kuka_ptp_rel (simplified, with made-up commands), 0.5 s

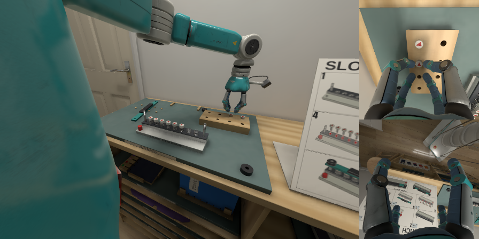R joints 127 60 -104 112 -54 75 155, 384 -168 317, 0 0 -100, 0 100 0, 126, tips 0 -73 123, 72 0 123, 0 72 123, -72 0 123. L joints 73 51 -76 68 -91 79 -74, 566 322 81, 1 0 -100, -26 -97 0, 26, tips 0 20 123, 20 0 123, 0 -19 123, -19 0 123. Torso joints 489. Base. Head 55 28. Camera 129 75 270, 51 72 -47, 82 -57 0

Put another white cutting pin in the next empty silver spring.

L: PTP_REL {A1 -1.75, A2 -1.98, A3 -0.79, A4 -2.40, A5 -0.91, A6 -1.82, A7 -0.80}
L: GRIP(25.5)
